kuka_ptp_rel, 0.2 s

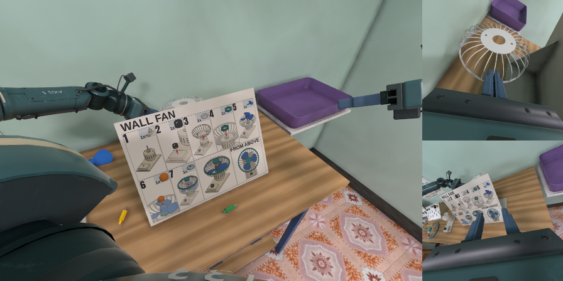R joints 71 15 -42 65 -84 77 -27, 597 11 317, 8 86 -51, 92 -26 -30, 40. L joints 65 95 -86 89 -30 32 -63, 472 516 161, 73 -37 -58, -34 -93 15, 1. Torso joints 410. Base. Head 34 41. Camera 98 47 546, 62 43 -66, 57 -82 0

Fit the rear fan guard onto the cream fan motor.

R: PTP_REL {A1 -0.51, A2 -4.89, A3 4.48, A4 -2.83, A5 7.98, A6 0.96, A7 -5.15}
L: PTP_REL {A1 0.40, A2 4.68, A3 7.02, A4 2.66, A5 -4.06, A6 8.17, A7 15.85}
L: GRIP(0.3)
